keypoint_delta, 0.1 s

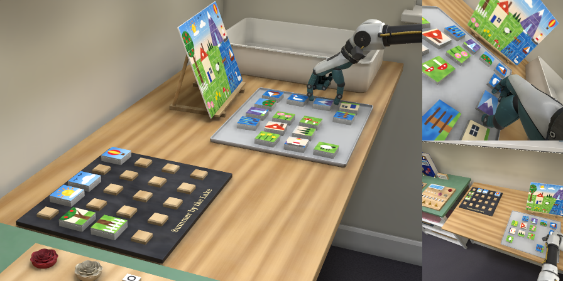R 337 655 1731, 0 100 0, -94 0 34, 36, tips 15 12 124, 15 82 126, 6 44 74, -10 40 66, -22 39 60. Base. Camera 686, 1 42 91, 100 -3 0

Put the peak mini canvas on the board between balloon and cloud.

R500511500493500504506500499t500505500i500495500m500500500r500500500l500500500 B500500500
